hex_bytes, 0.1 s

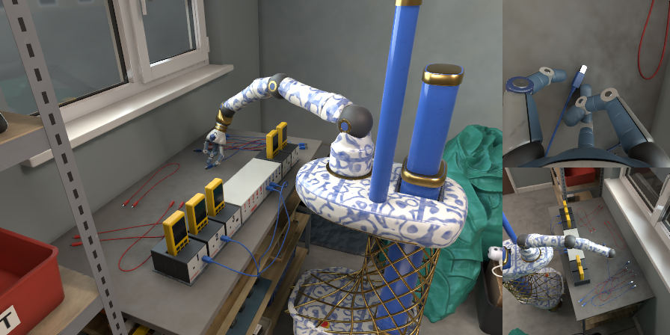R -220 715 1425, -39 86 -34, -74 -7 67, 27, tips 0 -41 142, -18 -10 95, -3 2 144. Base. Camera 1501, -2 47 88, 100 4 0

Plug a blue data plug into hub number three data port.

7EA806825800800800CF2800800800800800800800800800800800800
